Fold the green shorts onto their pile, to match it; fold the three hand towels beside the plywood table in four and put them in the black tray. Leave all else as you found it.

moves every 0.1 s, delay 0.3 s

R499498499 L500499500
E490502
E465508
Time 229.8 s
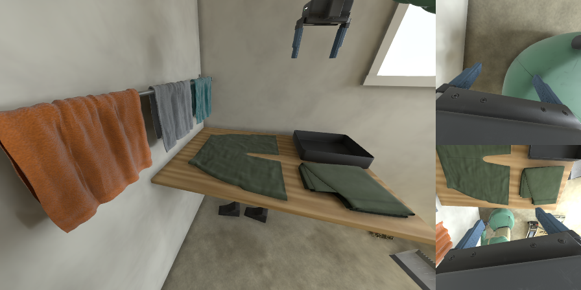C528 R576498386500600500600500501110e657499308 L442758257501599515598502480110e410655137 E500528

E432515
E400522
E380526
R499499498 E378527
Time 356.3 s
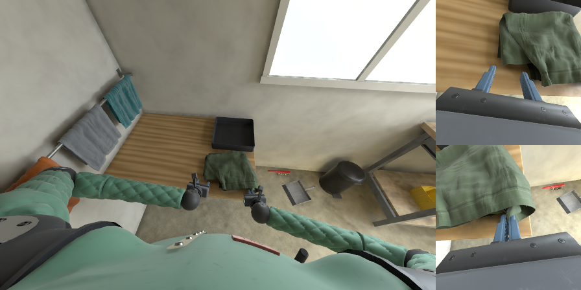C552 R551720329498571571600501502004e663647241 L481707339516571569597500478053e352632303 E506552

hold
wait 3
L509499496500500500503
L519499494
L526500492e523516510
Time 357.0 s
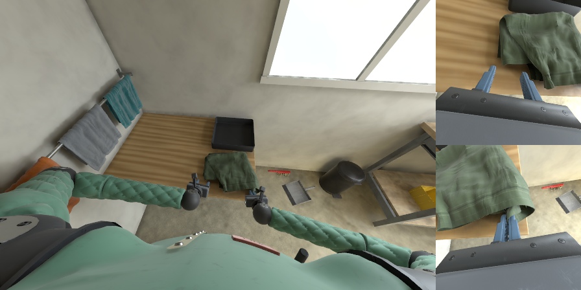C552 R552720329498571571600501502004e663647241 L481707339516571569597500478053e352632303 E506552

L528500492e525517511
L530500493e527518510
L531501493500500500503e529519509
L529501494e528517508
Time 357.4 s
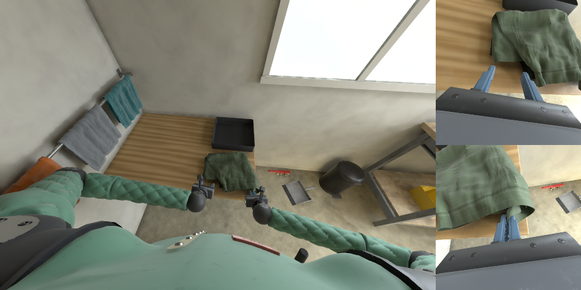C552 R552720329498571571600501502004e663647241 L490708336516571569597500478056e360639306 E506552

L528503495e527517508
L526506497e526515507
L524509499e525513506
L520513502
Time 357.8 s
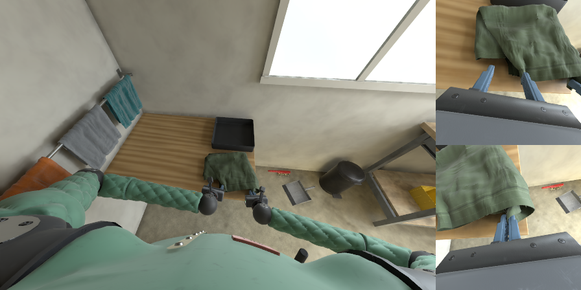C552 R552720329498571571600501502004e663647241 L503709334516571569597500478059e372647309 E506552

L516516504
L509516504
L504514503
L501512502
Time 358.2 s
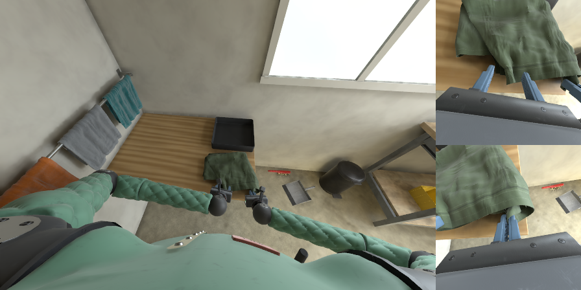C552 R552720329498571571600501502004e663647241 L511714335515571569597500478059e379651310 E506552

L500511502e503500503
L500509502
L500507502
L500507500
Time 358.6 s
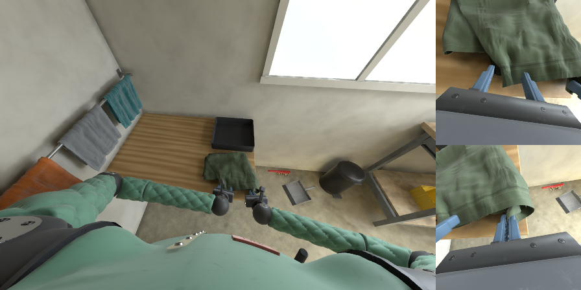C552 R552720329498571571600501502004e663647241 L513720336516571569597500478059e382654309 E506552

L499505499
L499502499
hold
hold
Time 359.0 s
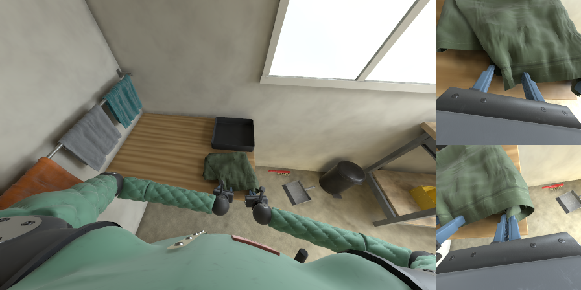C552 R552720329498571571600501502004e663647240 L514724337516571569597500478059e383655310 E506552

hold
hold
hold
L498499500
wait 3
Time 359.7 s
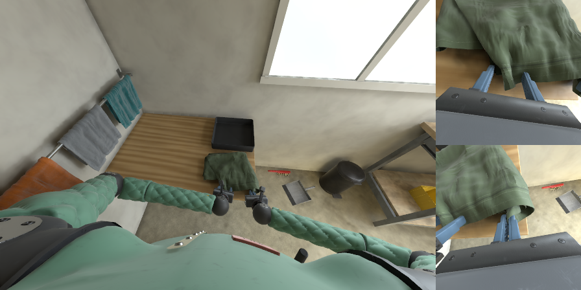C552 R552720329498571571600501502004e663647241 L513724337516571569597500478059e383655309 E506552

hold
hold
hold
L499498499500500500486
L499498500
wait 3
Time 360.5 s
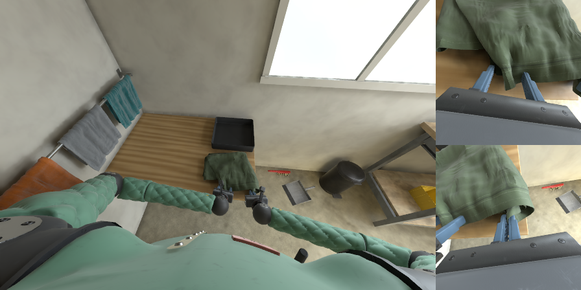C552 R552720329498571571600501502004e663647241 L513724338516571569597500478059e383655309 E506552

hold
L500499499500500500485
L501500499
L501500499500500500490
L501500499500500500490
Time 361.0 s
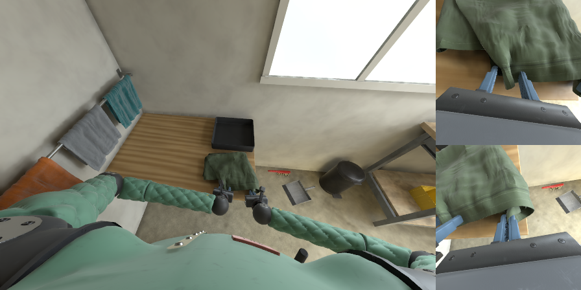C552 R552720329498571571600501502004e663647241 L513724338516571569597500478045e383655309 E506552

L501499500500500500490
L501499500500500500490
L501499499500500500495
L501500499500500500495
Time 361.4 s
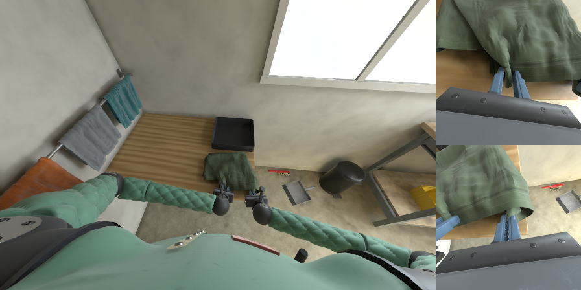C552 R552720329498571571600501502004e663647241 L514725337516571569597500478012e384655309 E506552

hold
hold
L499499499
hold
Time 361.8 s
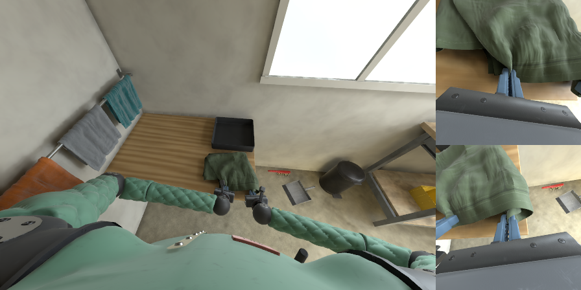C552 R552720329498571571600501502004e663647241 L515725338515571569597500478004e385655309 E506552

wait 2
R500492503500500499500 L496492501
R502486507499501499500 L493485502500499501500e496493507
R503482509498502498500 L491480504499498502500e495491509
R503481510498502498500 L491478505499498502500e495491508
R504478512498502498500 L489475506499498503500e493490508
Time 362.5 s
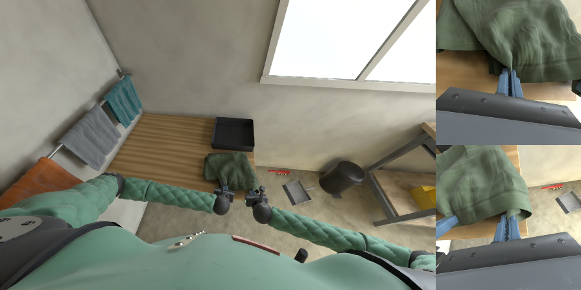C552 R552718330499571571600500502004e663647241 L514723338515571569598501478004e384655310 E506552

R505477513498502498500 L488474506499498503500e493489509
R505475514499502498500 L488473507499498503500e493489509
R506474515499502498500 L488472509499498503500e493488509
R507472515499502499500 L488470511499498502500e492486510
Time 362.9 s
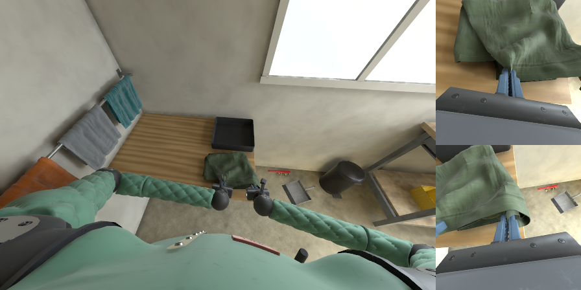C552 R554710335503573568600498499004e664645245 L510713340511573568598504481004e382651312 E506552

R509470517 L487468513499498501500e490484510
R510470517500501500500 L488469515500498499500e489484509
R510468518 L488467518500498499500e488482509
R511467519501501501500 L487467520500498499500e488481509
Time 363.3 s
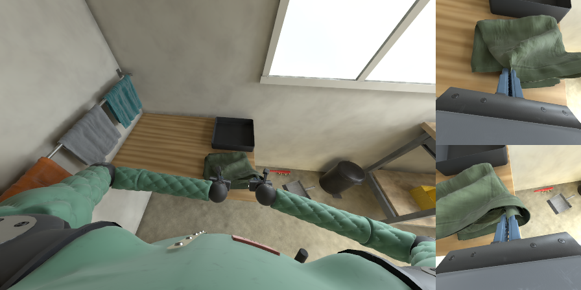C552 R558698343506574567600496496004e666641251 L504700345506574567598507483004e377644317 E506552

R512466519 L488466523500498499500e488480511
R511466519 L488467524e488480511
R510466519500501500500 L488466524500498499500e488479510
R508464520 L489465524500498498500e489479510
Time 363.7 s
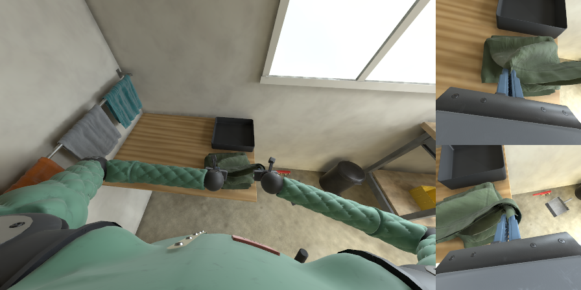C552 R563685351505574567600497495004e670634255 L500686354506574567599505486004e371637320 E506552

R506463520501501501500 L489463524501498498500e490479510
R503462520 L489462523e491479510
R503461520502501500500 L490462522502499499500e492479510
R503461520503502500500 L490461522503499499500e492479509
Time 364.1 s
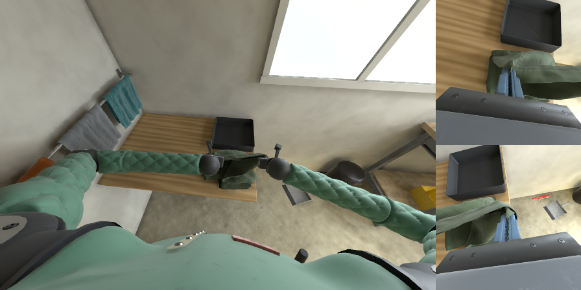C552 R566672358505574567600498495004e672630259 L496674363506574566599503488004e368630323 E506552

R503461521504502500500 L490461522503499500500e493479510
R503460521504502499500 L490460523503499500500e494479510
R504461520503502499500 L489461522503499500500e494479509
R504461519503503500500 L489461521503498500500
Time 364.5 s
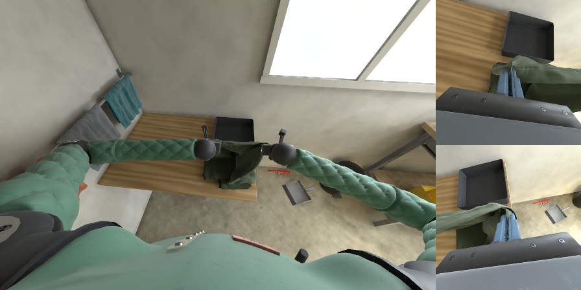C552 R567656367504572569600499494004e673626266 L493658373507572569599501489004e364621326 E506552

R504461519503503500500 L490461520503498500500
R504460518503503500500e498490521 L490461518503499500500
R504461516503502499500 L490461517503499501500
R504463514503502499500 L491462516503499501500e498480509
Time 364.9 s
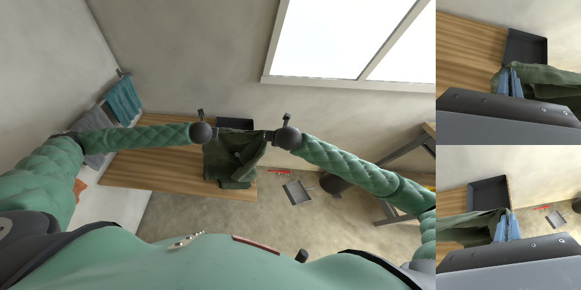C552 R567638377505569572600500493004e672621275 L489640383507569572600500490004e361611330 E506552

R503463513504502499500 L491462515504499500500e497479508
R502464512504502499500 L491463513504499500500
R501465511504502498500 L491464512504499501500
R501467510504502498500 L491466511504499501500
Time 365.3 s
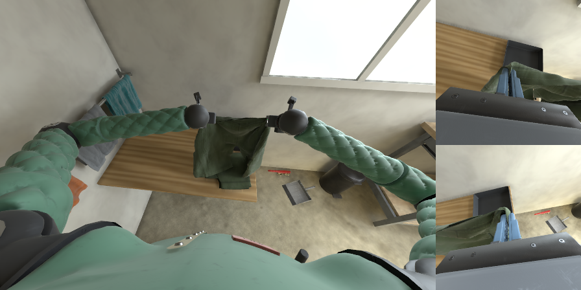C552 R568625382505567574600501493004e672617280 L487626389508567574600500490004e359605332 E506552

R500467510504503499500 L491467511504498501500
R500469508504503499500 L492469509504498501500e499485506
R500470508503502498500 L492470508504499501500
R500474506503502498500e494492517 L492473507504499501500
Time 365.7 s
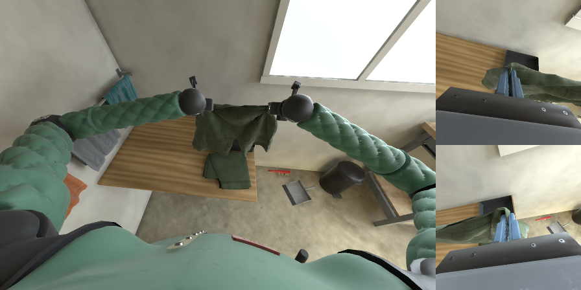C552 R567609388504562578600501493005e670614288 L485610395508562578600499490005e358597334 E506552

R500476505503503499500 L492475506
R501478505503503499500 L493477505503498501500
R501480504 L493480505
R502487502 L494488503
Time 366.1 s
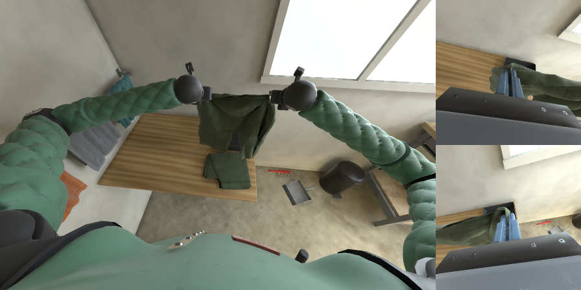C552 R565598390505559581600501493005e668611294 L483598398509559580599499490004e357591336 E506552

hold
R504499499501502499500
hold
hold
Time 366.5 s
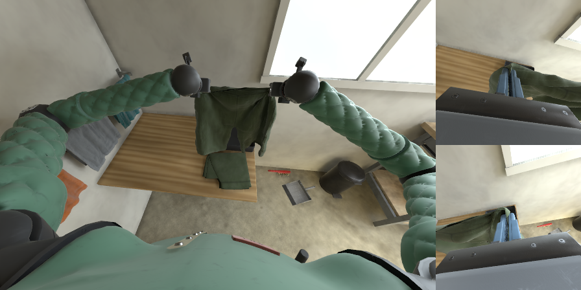C552 R564593392505558582600501493005e666610297 L483593399509558581600499490004e357589336 E506552

hold
hold
hold
hold
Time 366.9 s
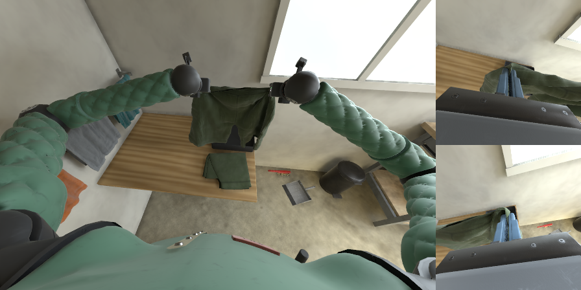C552 R564593392505557582600501493005e667610297 L483593399509558581600499490004e357589336 E506552

hold
hold
hold
hold
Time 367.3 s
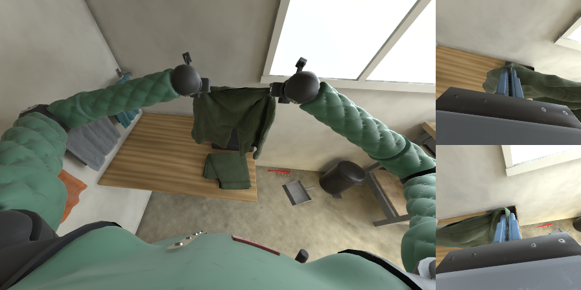C552 R564593392505557582600501493005e667610297 L483593399509558581600499490004e357589336 E506552

hold
hold
hold
hold
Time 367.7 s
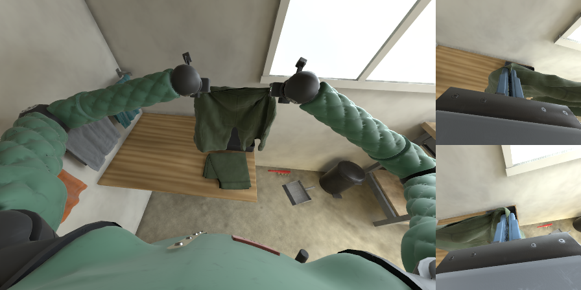C552 R564593392505557582600501493005e667610297 L483593399509558581600499490004e357589336 E506552

hold
hold
hold
hold
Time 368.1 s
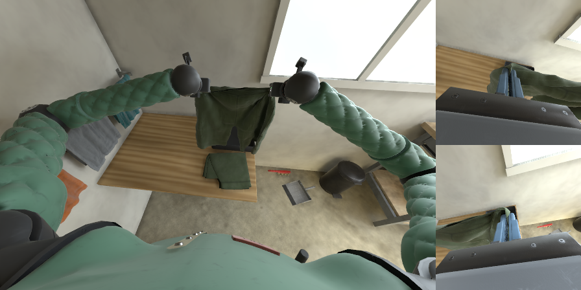C552 R564593392505557582600501493005e667610297 L483593399509558581600499490004e357589336 E506552

hold
hold
hold
hold
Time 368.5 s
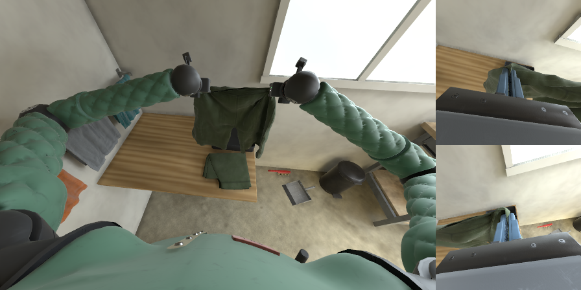C552 R564593392505557582600501493005e667610297 L483593399509558581600499490004e357589336 E506552

hold
hold
hold
hold
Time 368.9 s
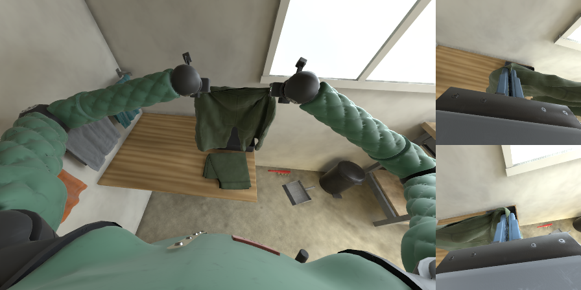C552 R564593392505557582600501493005e667610297 L483593399509558581600499490004e357589336 E506552

hold
hold
hold
hold
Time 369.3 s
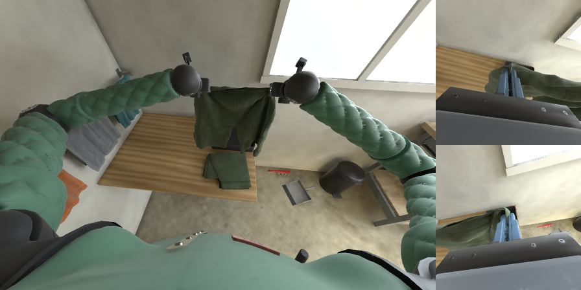C552 R564593392505557582600501493005e667610297 L483593399509558581600499490004e357589336 E506552

hold
hold
hold
hold
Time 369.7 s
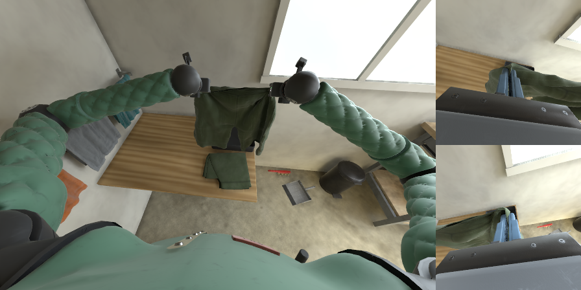C552 R564593392505557582600501493005e667610297 L483593399509558581600499490004e357589336 E506552

hold
hold
hold
hold
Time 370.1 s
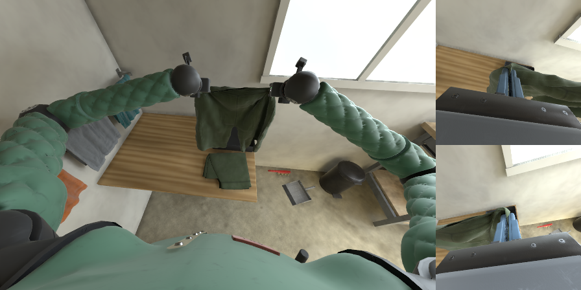C552 R564593392505557582600501493005e667610297 L483593399509558581600499490004e357589336 E506552

hold
hold
hold
hold
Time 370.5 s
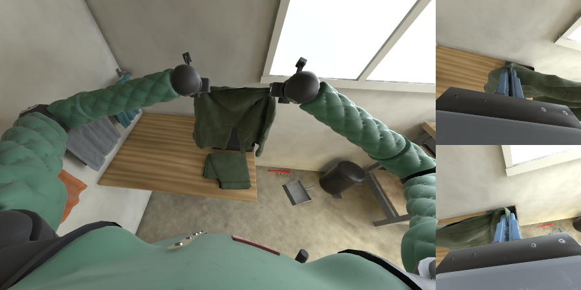C552 R564593392505557582600501493005e667610297 L483593399509558581600499490004e357589336 E506552

hold
hold
hold
hold
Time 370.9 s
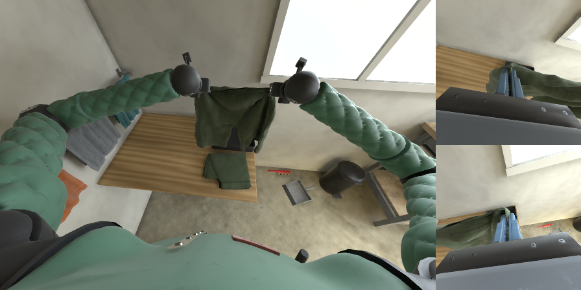C552 R564593392505557582600501493005e667610297 L483593399509558581600499490004e357589336 E506552

hold
hold
hold
hold
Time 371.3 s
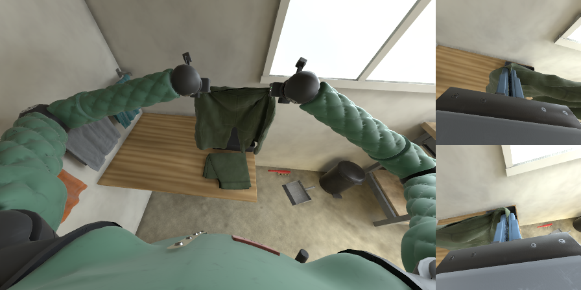C552 R564593392505557582600501493005e667610297 L483593399509558581600499490004e357589336 E506552

hold
hold
hold
hold
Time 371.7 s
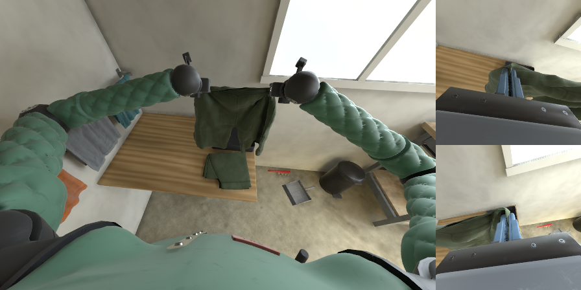C552 R564593392505557582600501493005e667610297 L483593399509558581600499490004e357589336 E506552

hold
hold
hold
hold
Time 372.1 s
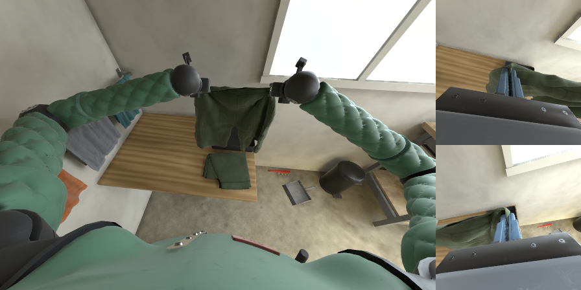C552 R564593392505557582600501493005e667610297 L483593399509558581600499490004e357589336 E506552

hold
hold
hold
hold
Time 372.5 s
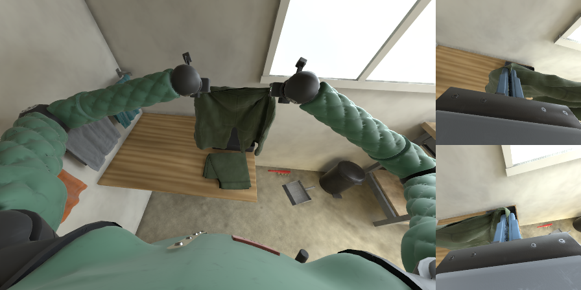C552 R564593392505557582600501493005e667610297 L483593399509558581600499490004e357589336 E506552

hold
R502499500 L498499499
R501499500 L499499499
R500499500 L500500500
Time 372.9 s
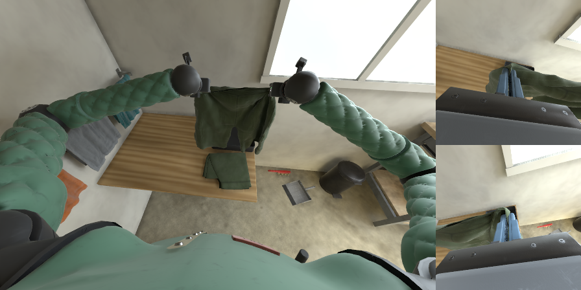C552 R564593392505557582600501493005e667610297 L483593399509558581600499490004e357589336 E506552

R499499499 L500500500501499501500
L500499499
hold
hold
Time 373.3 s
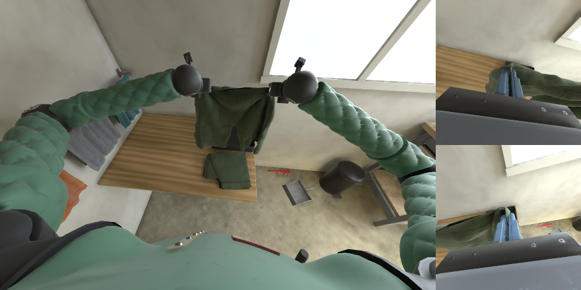C552 R563593392506557582600501492004e665610298 L483593400508557581600499491004e358589337 E506552

hold
hold
hold
hold
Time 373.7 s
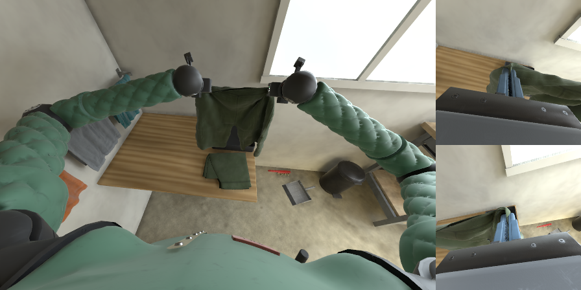C552 R563593392506557582600501492004e665610298 L484593399508557582600499491004e358589337 E506552

hold
Le505512500
Le508527497
Le512535496
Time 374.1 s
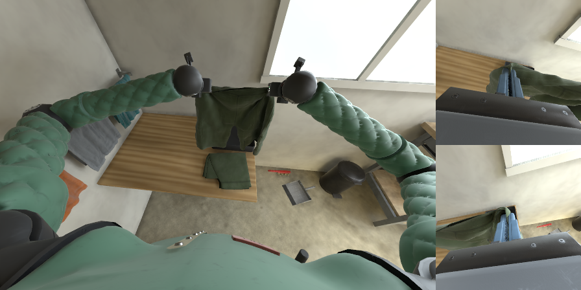C552 R563593392506557582600501492004e665610298 L484593399508557582600500491004e358589337 E506552

Le514538495
Le516539494
Le518539493
Le519538493
